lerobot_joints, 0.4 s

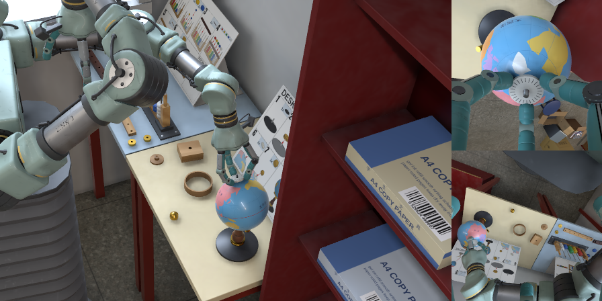R joints 129 9 -65 104 -92 132 152, 252 6 611, 0 0 -100, 0 100 0, 142, tips 0 -82 147, 71 41 147, -71 41 147. L joints 89 8 -97 69 -104 70 15, 604 -78 256, 14 -37 -92, 88 -37 29, 33, tips 0 24 146, 22 -13 146, -21 -13 146. Torso joints 495. Base. Camera 164 -1197 1533, 24 67 -70, 96 -28 7
{"right_j1.pos": 128.6, "right_j2.pos": 9.3, "right_j3.pos": -65.2, "right_j4.pos": 104.5, "right_j5.pos": -92.1, "right_j6.pos": 132.1, "right_j7.pos": 152.1, "right_grip.pos": 100, "right_thumb_x.pos": 0.0, "right_thumb_y.pos": -81.8, "right_thumb_z.pos": 146.7, "right_index_x.pos": 70.7, "right_index_y.pos": 40.8, "right_index_z.pos": 146.7, "right_middle_x.pos": -70.7, "right_middle_y.pos": 40.8, "right_middle_z.pos": 146.7, "left_j1.pos": 88.8, "left_j2.pos": 7.8, "left_j3.pos": -97.0, "left_j4.pos": 68.8, "left_j5.pos": -104.1, "left_j6.pos": 70.0, "left_j7.pos": 15.3, "left_grip.pos": 23, "left_thumb_x.pos": 0.0, "left_thumb_y.pos": 24.1, "left_thumb_z.pos": 145.8, "left_index_x.pos": 21.6, "left_index_y.pos": -12.6, "left_index_z.pos": 146.2, "left_middle_x.pos": -21.5, "left_middle_y.pos": -12.6, "left_middle_z.pos": 146.4, "t1.pos": 495.2, "forward.pos": 0.0, "left.pos": 0.0, "turn_left.pos": 0.0}

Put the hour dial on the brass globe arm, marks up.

{"right_j1.pos": 128.6, "right_j2.pos": 9.3, "right_j3.pos": -65.2, "right_j4.pos": 104.5, "right_j5.pos": -92.1, "right_j6.pos": 132.1, "right_j7.pos": 152.0, "right_grip.pos": 100, "right_thumb_x.pos": 0.0, "right_thumb_y.pos": -81.8, "right_thumb_z.pos": 146.7, "right_index_x.pos": 70.7, "right_index_y.pos": 40.8, "right_index_z.pos": 146.8, "right_middle_x.pos": -70.7, "right_middle_y.pos": 40.8, "right_middle_z.pos": 146.8, "left_j1.pos": 88.8, "left_j2.pos": 7.8, "left_j3.pos": -97.0, "left_j4.pos": 68.8, "left_j5.pos": -104.1, "left_j6.pos": 70.0, "left_j7.pos": 15.4, "left_grip.pos": 26, "left_thumb_x.pos": 0.0, "left_thumb_y.pos": 26.3, "left_thumb_z.pos": 146.0, "left_index_x.pos": 23.4, "left_index_y.pos": -13.7, "left_index_z.pos": 146.2, "left_middle_x.pos": -23.2, "left_middle_y.pos": -13.7, "left_middle_z.pos": 146.5, "t1.pos": 495.2, "forward.pos": 0.1, "left.pos": -0.1, "turn_left.pos": 0.0}
